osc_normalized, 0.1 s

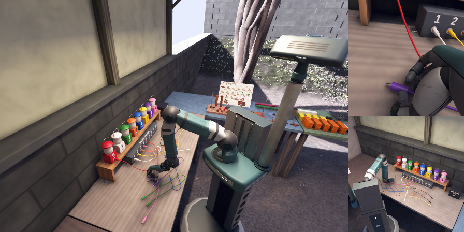R 410 -299 766, 49 10 -87, 20 -98 0, 10, tips 18 29 106, 17 65 108, 7 43 74. Base. Camera 709 447 1752, -47 -72 -51, -84 54 2

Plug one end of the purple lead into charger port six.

[0.000, 0.000, -0.021, 0.000, 0.000, 0.000, 0.79, 0.000, 0.000, 0.000, 0.000, 0.000, 0.000, 0.000, 0.000, 0.000, 0.000, 0.000, 0.000]
